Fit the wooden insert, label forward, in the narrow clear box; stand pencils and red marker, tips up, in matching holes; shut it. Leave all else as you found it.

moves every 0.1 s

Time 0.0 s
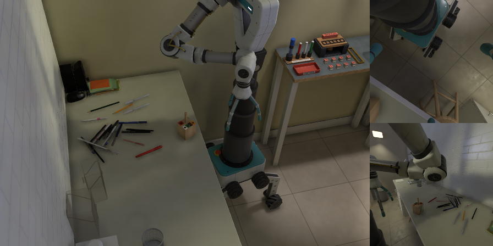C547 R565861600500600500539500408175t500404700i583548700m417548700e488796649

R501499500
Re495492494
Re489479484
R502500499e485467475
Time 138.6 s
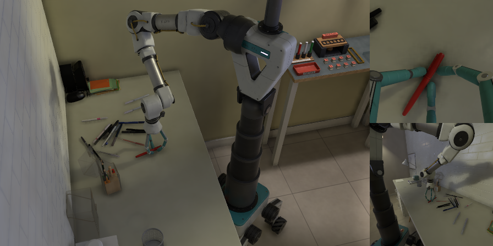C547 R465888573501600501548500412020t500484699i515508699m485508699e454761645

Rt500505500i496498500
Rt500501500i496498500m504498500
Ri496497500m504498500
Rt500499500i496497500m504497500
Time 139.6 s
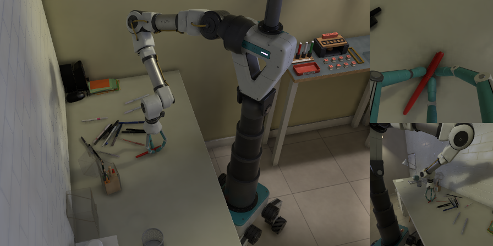C547 R465888572500600500548500412013t500483700i512507700m493505700e454761645

Rt500504498i496498498m503497498
Rt500509497i491495497m508494496
Ri491495497
Rt500508498i494496498
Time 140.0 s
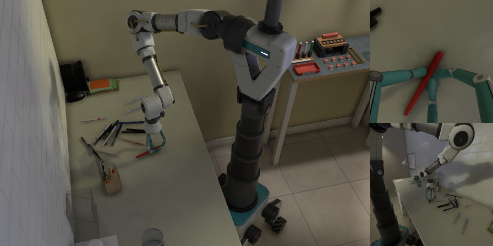C547 R465888572500600500548500412008t500485699i507505698m496505699e454761645

Ri497496499
R502498501m506493497
R502495501
R501490501
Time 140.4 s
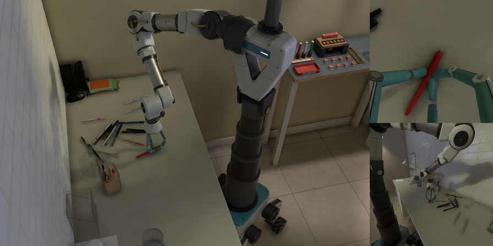C547 R465888573501600501548500412008t500485699i508505699m496505699e454761645

R501482500
R501475499
R501469499
R501465500i496496498m505492497
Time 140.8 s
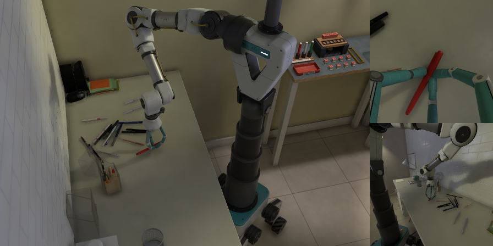C547 R465881573500600500548500412007t500485699i508505699m496505699e454756647

R501467500
R501474500
R502484500
hold
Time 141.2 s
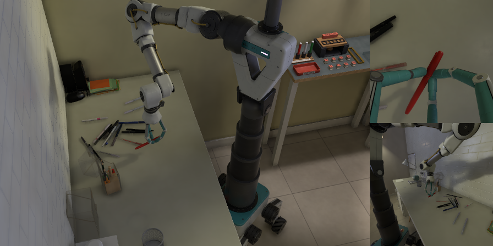C547 R465871573500600500548500412007t500484699i507505698m496504699e454750649

hold
R501498500i497496498m504492497
hold
hold
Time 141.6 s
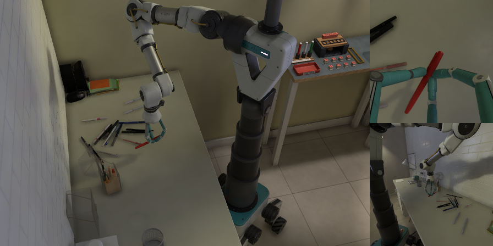C547 R465871573501600501548500412007t500484699i507505698m496504699e454750649

Ri495497498m507494497
hold
R501499500
R501500500
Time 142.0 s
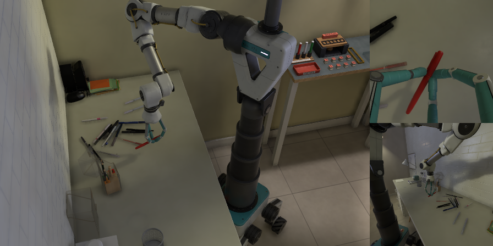C547 R465871573501600501548500412007t500485699i507505698m497505699e454750649

hold
hold
R501499500
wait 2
R499496498500496502500
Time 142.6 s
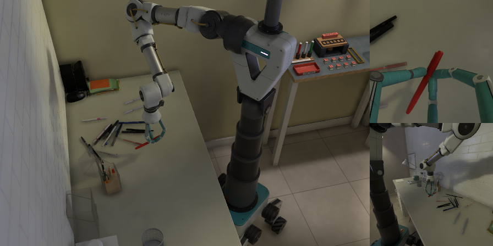C547 R465871573501600501548500412007t500485699i507505698m497505699e454750649

R497494497501492505500
R494489494502484508500
R491486491504477511500
R488483489505472514500
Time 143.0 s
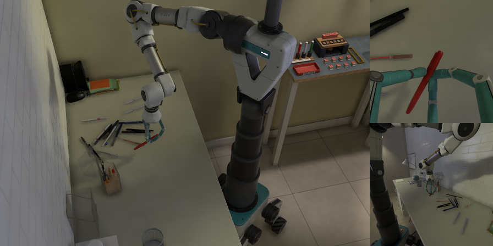C547 R463869572494600502558505419007t500485699i507505698m497505699e454752648

R487482488506470515500
R487481488507469516500
R487481488508468516500
R488481487509468516500
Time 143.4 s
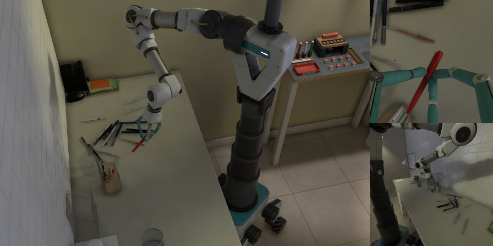C547 R456862567474596504583525450007t500485699i507505698m497505699e453756645

R488482487510469516500
R489483487511470516500
R490483488511470516500m505492497e498508490
R491483488512471517500
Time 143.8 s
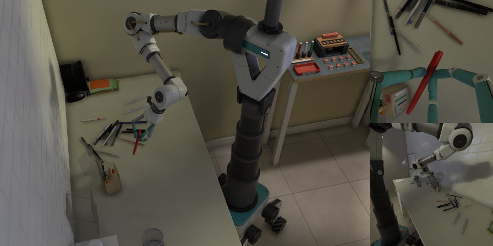C547 R450856563455589502588545487007t500485699i507505698m497505699e452761641

R491484487513471517500
R492485487514472517500m506494497
R492485487514472518500
R493485487515473518500
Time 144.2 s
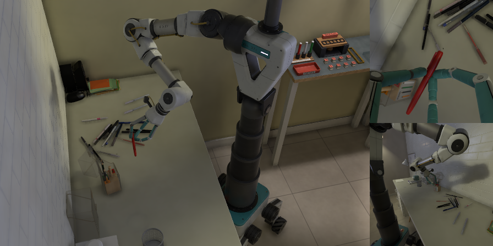C547 R445850558438579498576560525007t500485699i507505698m497505699e452766636

R494485487515473519500
R494485486516474519500
R494485486517475520500
R494486486517476521500
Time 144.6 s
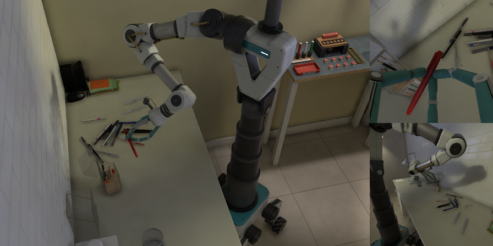C547 R442844553424564489548566557007t500485699i507505698m497505699e452770632

R495486486518477521500
R496487486518478522500
R496487485518479523500
R496487485518480523500e496501489
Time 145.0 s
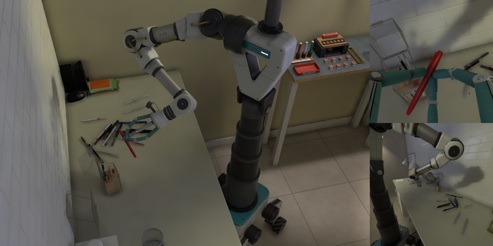C547 R439839547414547480513559580007t500485699i507505698m497505699e451773628

R496487485518481524500
R496487485519482525500
R496487485519484525500
R496487485518485526500e501504495
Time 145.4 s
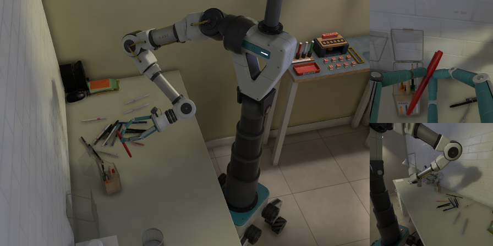C547 R436833541409527469480538590007t500485699i507505698m497505699e450774624

R495488484517487526500e501504497
R491491484515489523500
R486495483513492519500
R479502483508495513500
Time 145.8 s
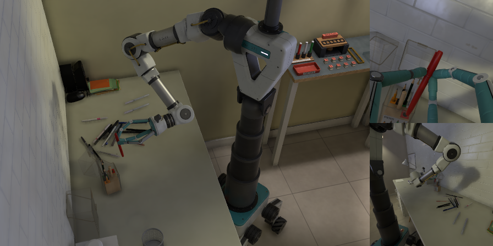C547 R433829535409508459460512591007t500485699i507505698m497505699e450775621

R476509484504497507500
R478515488
R483518492
R490516495
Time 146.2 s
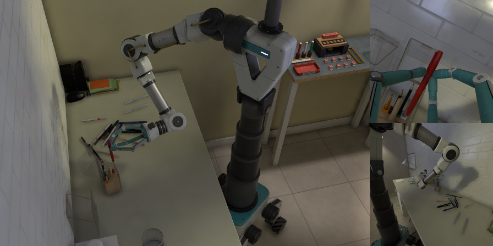C547 R425833530410504457458506590007t500485699i507505698m497505699e450776619

R495513497
R499507499
R501503500
hold
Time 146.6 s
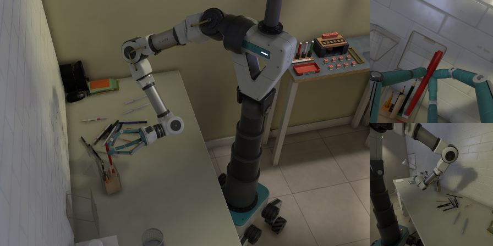C547 R423837530410504457458506590007t500485699i507505698m497505699e450777618

hold
Rm505492497
hold
R502502500
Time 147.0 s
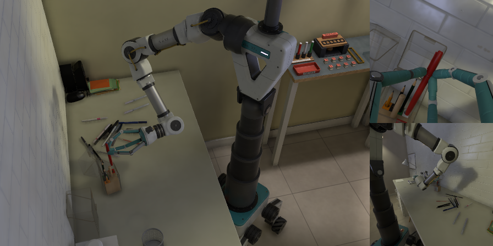C547 R423837530410504457458506590007t500485699i507505698m497505699e450777618

R502508500500500501500m506494497
R502515499499500502500
R502521499498500503500
R503520499498500503500
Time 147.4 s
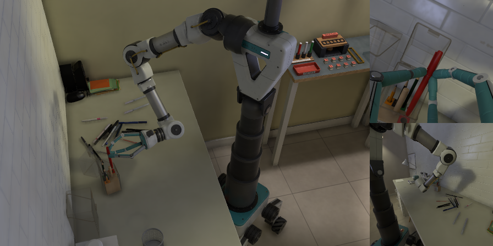C547 R423843529410502457457506590007t500485699i507505698m497505699e452781615

R502515500
R502509500500500501500
hold
hold
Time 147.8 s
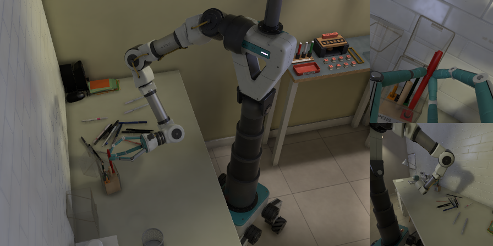C547 R424846529410500457457506590007t500485699i507505698m497505699e453784613

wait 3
R501499500
R500500499
R499501499
R499502499
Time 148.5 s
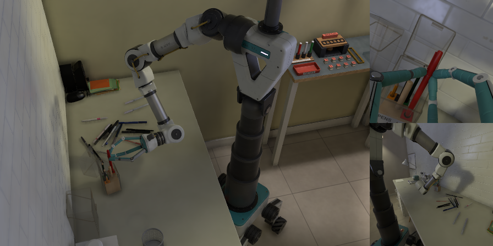C547 R423847529410500457457506590007t500485699i507505698m497505699e453784613

R499502499
hold
R501501500
R502502500
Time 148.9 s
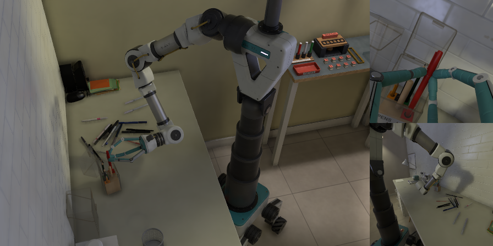C547 R423848529410500457457506590007t500485699i507505698m497505699e453784613

R502503500
R502504500
R501505500
R501505500
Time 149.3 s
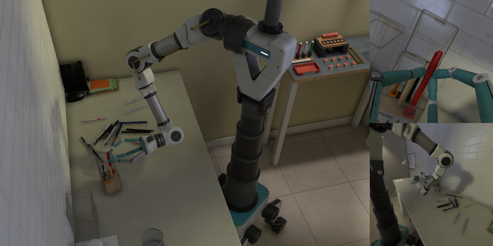C547 R423849529410500457457506590007t500485699i507505698m497505699e454786612

R501505501
R501505501e501502496
R502504500
R502502499
